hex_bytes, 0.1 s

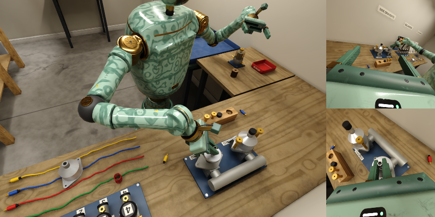R 201 547 308, 70 71 -6, -10 1 -100, 11. L 485 368 866, -11 7 -99, -98 -16 10, 110. Base. Camera 701, 2 74 68, 100 -3 0

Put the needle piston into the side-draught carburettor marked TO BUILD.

7E6808820800800800FFF800800800800800800000800800800
